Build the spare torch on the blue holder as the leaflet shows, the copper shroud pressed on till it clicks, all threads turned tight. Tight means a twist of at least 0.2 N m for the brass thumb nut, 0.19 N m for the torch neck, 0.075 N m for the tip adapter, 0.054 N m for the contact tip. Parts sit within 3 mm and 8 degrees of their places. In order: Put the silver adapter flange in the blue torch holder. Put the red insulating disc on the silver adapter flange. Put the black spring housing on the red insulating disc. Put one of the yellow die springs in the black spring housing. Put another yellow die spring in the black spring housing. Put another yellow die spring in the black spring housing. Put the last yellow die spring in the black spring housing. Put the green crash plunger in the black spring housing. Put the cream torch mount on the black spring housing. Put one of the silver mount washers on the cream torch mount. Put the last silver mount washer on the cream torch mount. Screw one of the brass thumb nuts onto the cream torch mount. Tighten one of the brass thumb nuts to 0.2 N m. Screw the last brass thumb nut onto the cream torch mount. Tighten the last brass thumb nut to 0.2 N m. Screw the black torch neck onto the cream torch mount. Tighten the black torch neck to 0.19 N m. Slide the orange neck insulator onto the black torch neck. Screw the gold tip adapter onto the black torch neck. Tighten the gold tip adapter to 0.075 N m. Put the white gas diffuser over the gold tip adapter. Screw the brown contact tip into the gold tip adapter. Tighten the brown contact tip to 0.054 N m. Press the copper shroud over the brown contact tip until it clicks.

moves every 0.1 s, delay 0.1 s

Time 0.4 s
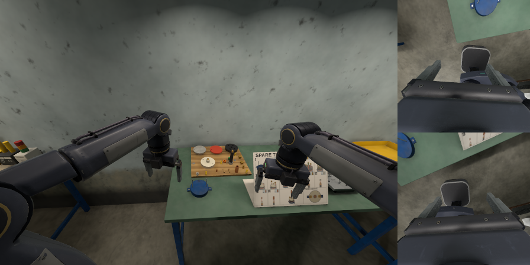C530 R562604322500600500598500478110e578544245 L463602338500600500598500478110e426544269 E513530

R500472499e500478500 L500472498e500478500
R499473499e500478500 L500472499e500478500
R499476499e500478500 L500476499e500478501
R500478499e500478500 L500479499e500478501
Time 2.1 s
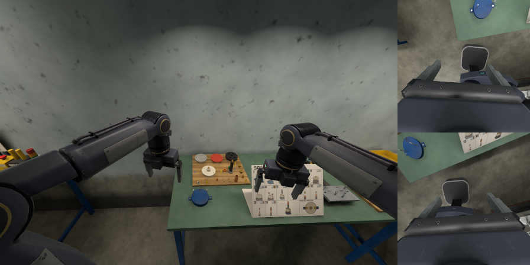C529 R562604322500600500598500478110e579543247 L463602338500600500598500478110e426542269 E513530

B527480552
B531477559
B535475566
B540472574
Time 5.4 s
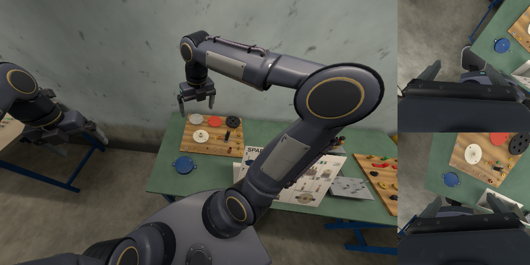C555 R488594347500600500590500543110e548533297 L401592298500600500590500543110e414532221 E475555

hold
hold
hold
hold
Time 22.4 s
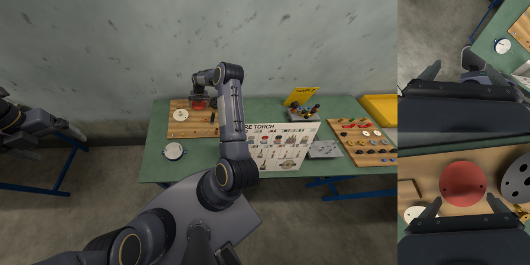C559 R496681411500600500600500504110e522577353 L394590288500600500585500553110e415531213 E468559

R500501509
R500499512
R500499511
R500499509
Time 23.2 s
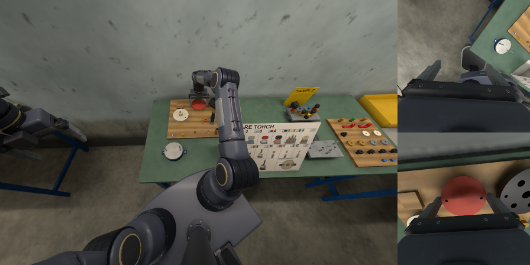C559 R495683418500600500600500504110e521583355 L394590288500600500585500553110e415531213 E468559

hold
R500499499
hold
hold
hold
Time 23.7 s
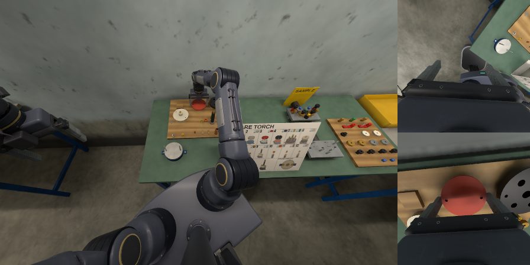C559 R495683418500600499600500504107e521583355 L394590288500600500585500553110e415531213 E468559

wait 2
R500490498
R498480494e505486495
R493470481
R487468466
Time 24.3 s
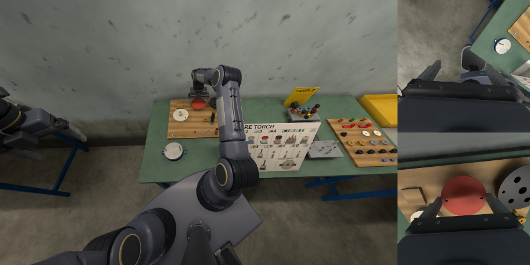C559 R495678416500600500600500504107e522581354 L394591288500600500585500553110e415531213 E468559

R480473452
R476481442
R475488438
R476490439
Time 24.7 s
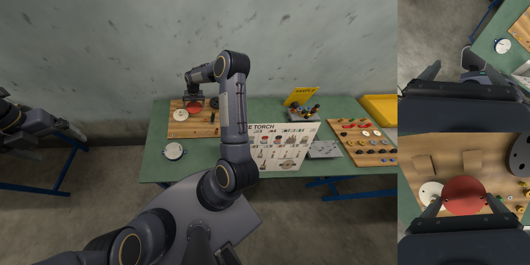C559 R486668396500600500600500504107e522563345 L394591288500600500585500553110e415531213 E468559

R475490438
R476490439
R476490439
R475490439
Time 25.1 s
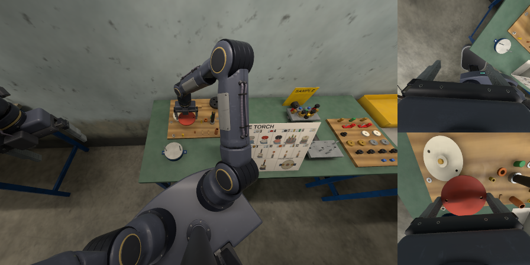C559 R477665373500600500600500504107e518550335 L394591288500600500585500553110e415531213 E468559

R475490437500500500500
R476491438e487486478
R476492440
R478494446
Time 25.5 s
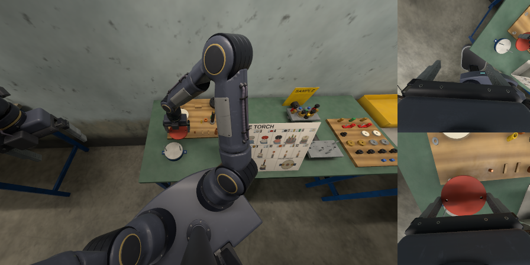C559 R466661344500600500600500504107e512543324 L394591289500600500585500553110e415531213 E468559

R483500456
R488506467
R493509481
R498509491
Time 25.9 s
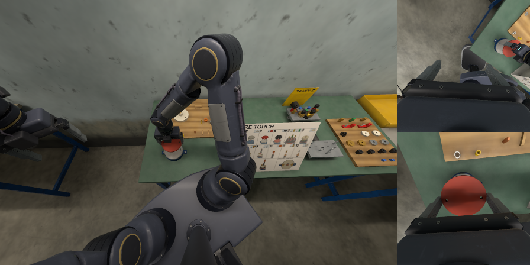C559 R459662327500600500600500504107e505540317 L394591289500600500585500553110e415531213 E468559

R500506498
hold
hold
hold
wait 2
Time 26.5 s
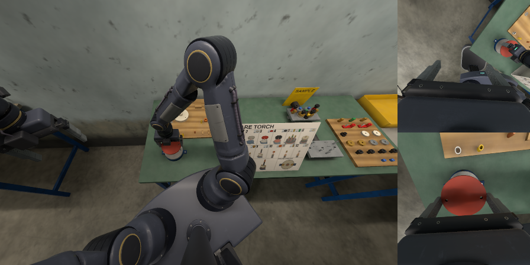C559 R458664326500600500600500504107e502541318 L394591289500600500585500553110e415531213 E468559

R502499500
hold
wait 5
R500500499
R500501499
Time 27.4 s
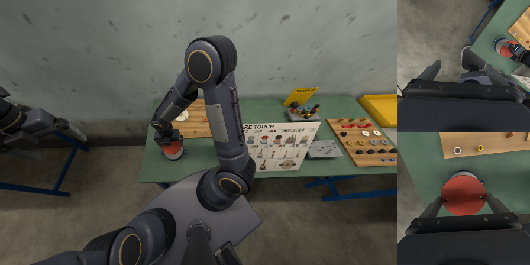C559 R459664326500600500600500504107e503541318 L394591289500600500585500553110e415531213 E468559

R501502499
R501503499
R501503499
R501504500
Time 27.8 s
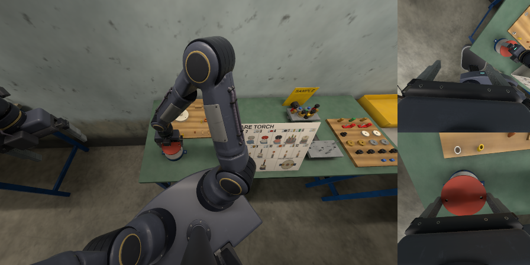C559 R458665326500600500600500504107e502541318 L394591289500600500585500553110e415531213 E468559

R501504500
R501504499
R501504499
R501504499
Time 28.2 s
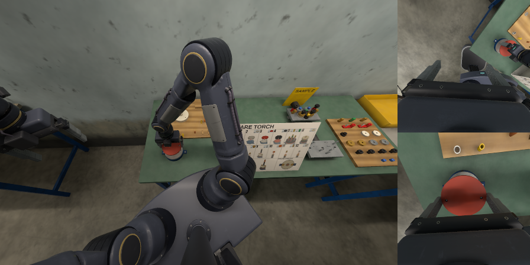C559 R458667326500600500600500504107e500542318 L394591289500600500585500553110e415531213 E468559

R501504500
R501504500
hold
R501500499
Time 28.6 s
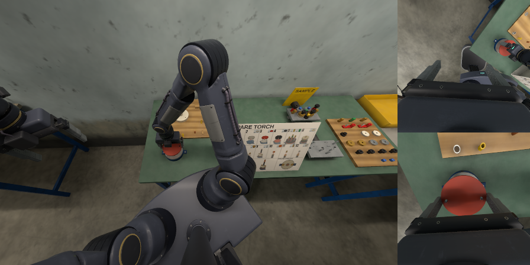C559 R458669326500600500600500504107e499543319 L394591289500600500585500553110e415531213 E468559

hold
hold
hold
R500510499
R500521499
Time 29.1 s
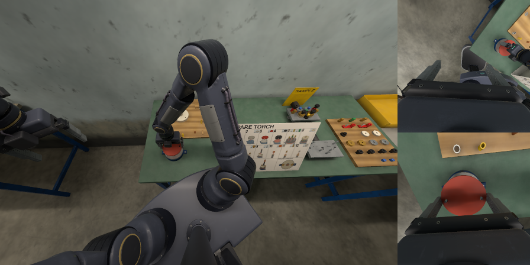C559 R458670326500600500600500504107e498544319 L394591289500600500585500553110e415531213 E468559

R501524499
R501519499
R501513499
R501508499
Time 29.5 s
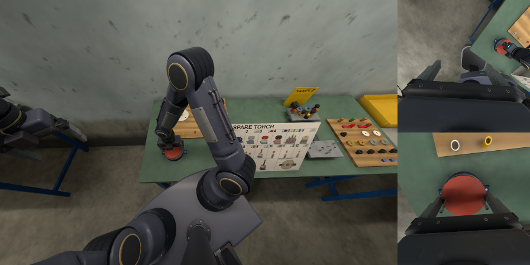C559 R459679326500600500600500504107e491549321 L394591289500600500585500553110e415531213 E468559

hold
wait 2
R501500499500500500510
hold
hold
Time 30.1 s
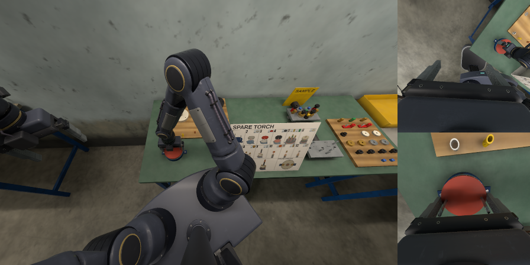C559 R458681326500600500600500504107e489550321 L394591289500600500585500553110e415531213 E468559

hold
hold
hold
R500485500
R501470501
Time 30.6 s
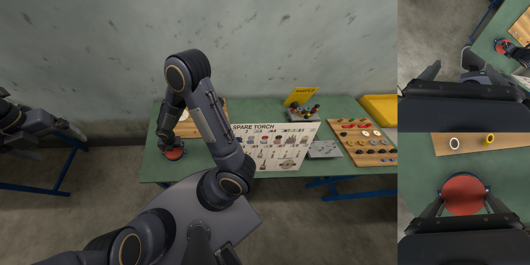C559 R458681326500600500600500504110e489550321 L394591289500600500585500553110e415531213 E468559

R504455502
R510448505
R521455512e550480493
R533469520
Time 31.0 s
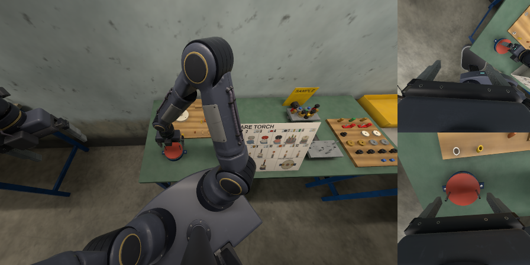C559 R459667327500600500600500504110e504541317 L394591289500600500585500553110e415531213 E468559

R545488528
R552501534
R555509537
R554511539
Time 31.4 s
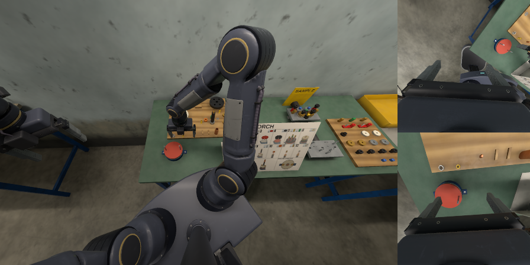C559 R477657339500600500600500504110e522537318 L394591289500600500585500553110e415531213 E468559

R552511541
R550511545
R546511548
R544512551
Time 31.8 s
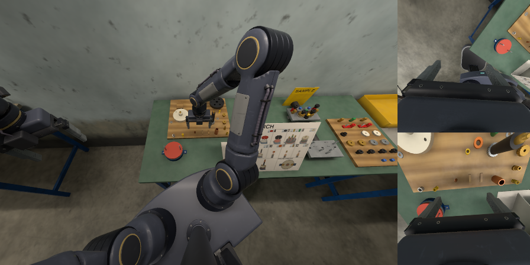C559 R496661354500600500600500504110e532540323 L394591289500600500585500553110e415531213 E468559

R539511553
R534511555
R529511558
R526511561
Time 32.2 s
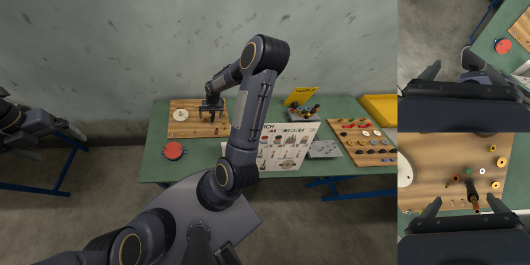C559 R514666376500600499600500504110e537548333 L394591289500600500585500553110e415531213 E468559

R523510559
R521509555
R517508544
R512507532
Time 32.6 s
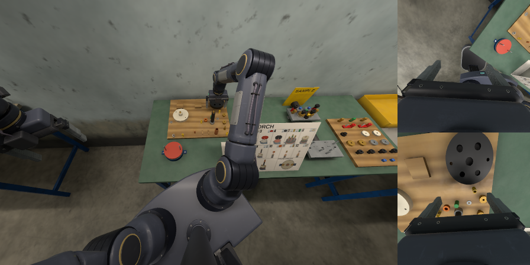C559 R526671404500600499600500504110e539563345 L394591288500600500585500553110e415531213 E468559

R507507520
R503506510
R501503503
hold
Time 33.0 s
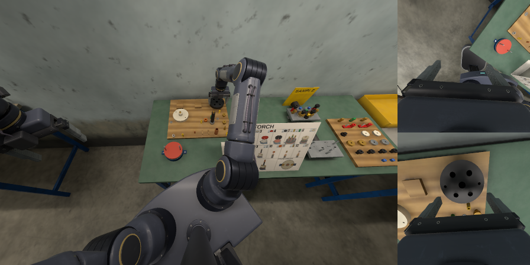C559 R529674414500600499600500504110e539572350 L394591288500600500585500553110e415531213 E468559

hold
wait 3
R499499498
hold
hold
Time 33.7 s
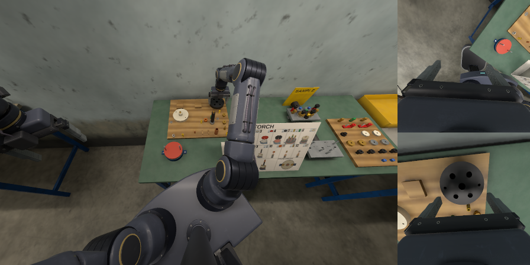C559 R529675414500600500600500504110e539572350 L394591288500600500585500553110e415531213 E468559

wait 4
R499502499e502504502
R498506499e502506503
R499509499
R500510500
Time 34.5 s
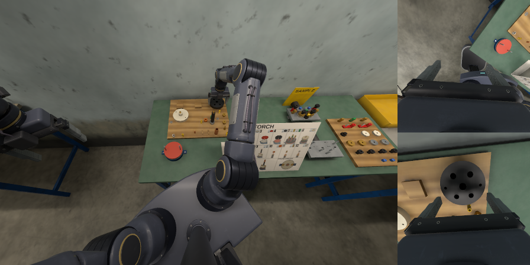C559 R529676414500600500600500504110e540573351 L394591288500600500585500553110e415531213 E468559

R500511500
R500510499
R500507501
R500503504
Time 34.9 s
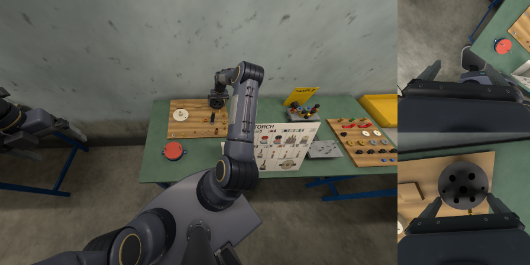C559 R528681414500600500600500504110e539576352 L394591288500600500585500553110e415531213 E468559

R500501509
R500499512
R500499512
R499499509
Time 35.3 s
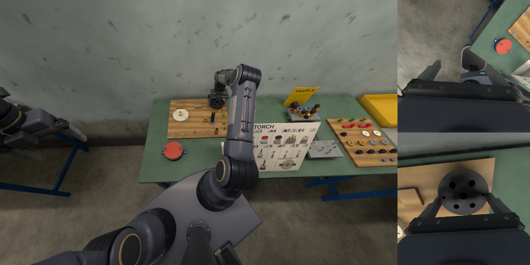C559 R529682418500600500600500504110e539580354 L394591288500600500585500553110e415531213 E468559

hold
hold
hold
R500499499500499500488
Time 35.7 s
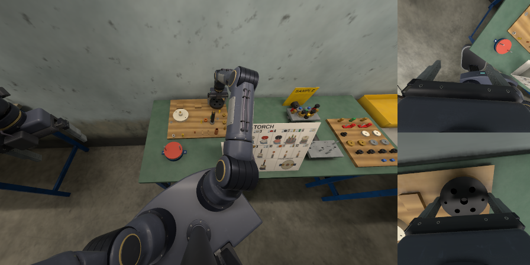C559 R528682421500600500600500504110e538582355 L394591288500600500585500553110e415531213 E468559

hold
hold
hold
hold
